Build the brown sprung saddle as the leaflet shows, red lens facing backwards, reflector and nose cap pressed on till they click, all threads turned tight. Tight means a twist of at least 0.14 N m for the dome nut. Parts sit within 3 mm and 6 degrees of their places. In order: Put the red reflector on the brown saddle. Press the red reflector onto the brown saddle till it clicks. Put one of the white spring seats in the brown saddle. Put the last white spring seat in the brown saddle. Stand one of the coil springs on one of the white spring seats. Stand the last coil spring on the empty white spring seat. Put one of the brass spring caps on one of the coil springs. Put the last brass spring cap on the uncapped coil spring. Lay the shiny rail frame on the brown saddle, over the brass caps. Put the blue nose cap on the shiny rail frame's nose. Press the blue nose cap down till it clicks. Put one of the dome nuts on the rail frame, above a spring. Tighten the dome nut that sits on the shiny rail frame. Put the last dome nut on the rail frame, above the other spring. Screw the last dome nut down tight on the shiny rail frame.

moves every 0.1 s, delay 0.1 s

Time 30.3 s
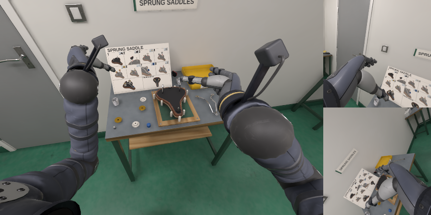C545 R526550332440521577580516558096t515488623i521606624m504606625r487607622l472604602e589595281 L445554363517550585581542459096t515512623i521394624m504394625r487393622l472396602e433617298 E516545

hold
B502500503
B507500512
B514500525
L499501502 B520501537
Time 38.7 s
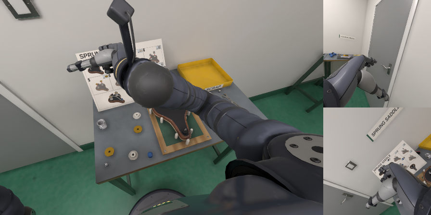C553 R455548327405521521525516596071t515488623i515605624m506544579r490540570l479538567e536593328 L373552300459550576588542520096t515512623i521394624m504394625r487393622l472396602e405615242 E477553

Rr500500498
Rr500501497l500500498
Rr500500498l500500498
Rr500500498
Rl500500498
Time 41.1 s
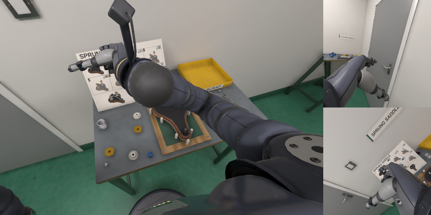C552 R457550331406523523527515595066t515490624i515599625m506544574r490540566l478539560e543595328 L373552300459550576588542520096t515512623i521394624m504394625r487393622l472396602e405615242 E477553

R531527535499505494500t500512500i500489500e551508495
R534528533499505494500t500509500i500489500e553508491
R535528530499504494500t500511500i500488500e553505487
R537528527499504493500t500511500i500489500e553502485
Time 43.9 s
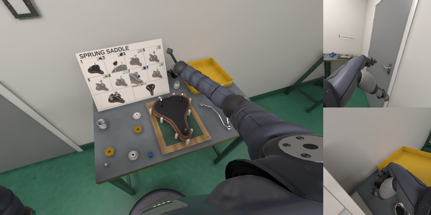C553 R516637432453575545569500572015t515525624i516568626m506544575r490540566l479539559e566596325 L373552300459550576588542520096t515512623i521394624m504394625r487393622l472396602e405615242 E477553

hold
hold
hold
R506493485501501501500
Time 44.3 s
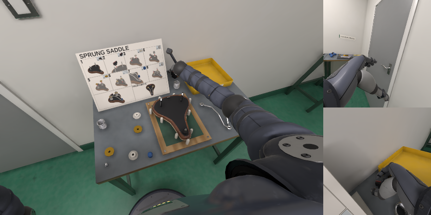C553 R515637432453575545569500572015t515525624i516568626m506544575r490540566l479539559e566596325 L373552300459550576588542520096t515512623i521394624m504394625r487393622l472396602e405615242 E477553

R512486470501502502500
R517482460502503502500
R518480455502503502500e543501478
R519481453502503502500e544496478
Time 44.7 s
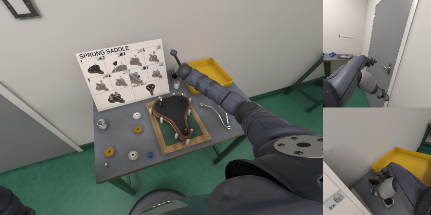C553 R521630416453573549572500569015t515525624i516568626m506544575r490540566l479539559e582599317 L373552300459550576588542520096t515512623i521394624m504394625r487393622l472396602e404615242 E477553

R519480454502502502500e541493478
R518480454502502502500e539491477
R518480453502503503500e536488478
R518481453502503503500e535484479
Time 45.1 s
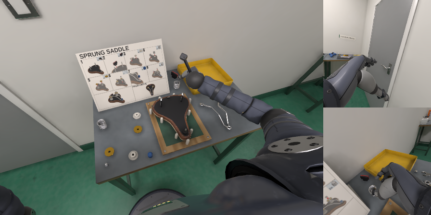C553 R530621397452569554575500566015t515525624i516568626m506544575r490540566l479539559e599595307 L373552300459550576588542520096t515512623i521394624m504394625r487393622l472396602e405615242 E477553

R518481456502502502500
R514485465501502501500
R510489475501502501500
R505494487
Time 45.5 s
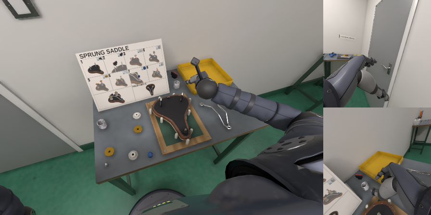C553 R536614382453567557577500564015t515525624i516568626m506544575r490540566l479539559e609588300 L373552300459550576588542520096t515512623i521394624m504394625r487393622l472396602e404615242 E477553

R501498496
hold
hold
B502500505
B508500519
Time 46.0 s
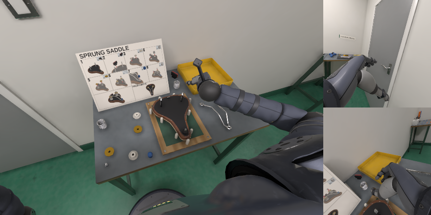C553 R536614380453567558577500563015t515525624i516568626m506544575r490540566l479539559e610587300 L373552300459550576588542520096t515512623i521394624m504394625r487393622l472396602e404615242 E477553

R499500500 L499500500 B515500537
R497501502 L497502501 B520501549
B521501550
R498500500 L498501500 B517501539
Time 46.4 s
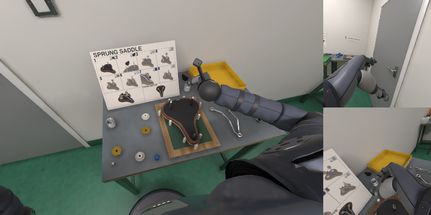C553 R536614380453567557577500564015t515525624i516568626m506544575r490540566l479539559e608588303 L372552300459550576588542520096t515512623i521394624m504394625r487393622l472396602e404615241 E477553

R501499498 B509500520
hold
R505499497 L504497498
hold
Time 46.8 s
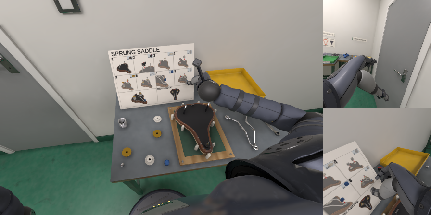C553 R536614380453567558577500563015t515525624i516568626m506544575r490540566l479539559e610587300 L372552300459550576588542520096t515512623i521394624m504394625r487393622l472396602e405615242 E477553

R499500501
hold
hold
hold
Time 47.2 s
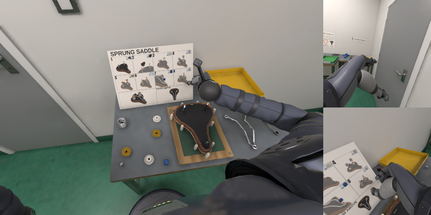C553 R536614380453567557577500564015t515525624i516568626m506544575r490540566l479539559e611587300 L373552300459550576588542520096t515512623i521394624m504394625r487393622l472396602e405615242 E477553

hold
hold
hold
E489500
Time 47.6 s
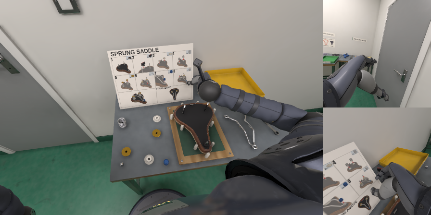C553 R536614380453567558577500564015t515525624i516568626m506544575r490540566l479539559e610587300 L372552300459550576588542520096t515512623i521394624m504394625r487393622l472396602e405615242 E477553

E464501
E433502
E412503
E410504
